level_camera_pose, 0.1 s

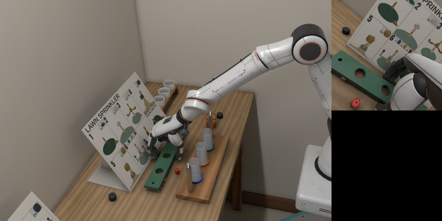R -91 1013 1151, 0 100 0, -94 0 33, 70, tips 21 21 177, 34 112 178, 9 112 178, -14 57 93, -30 56 84. Base. Camera 1046, -5 57 82, 100 9 0
R477753538500600500406500533070t500500500i500500500m500500500r500500500l500500500 B500500500

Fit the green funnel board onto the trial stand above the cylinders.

R477753538500600500406500533068t500501500i500499500m500498500
